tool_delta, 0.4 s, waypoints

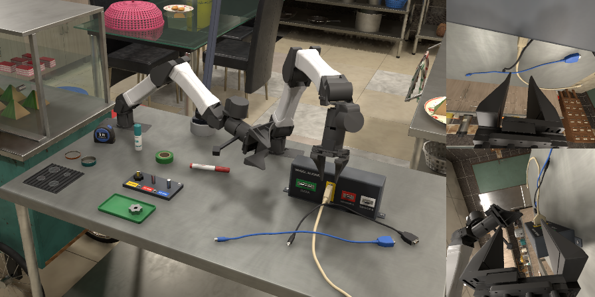R 145 737 1332, 67 14 -73, -11 99 8, 75. L 322 748 1238, -12 92 -37, 90 -5 -43, 36. Camera 887, 2 47 88, 100 -3 0

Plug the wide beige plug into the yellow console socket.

done
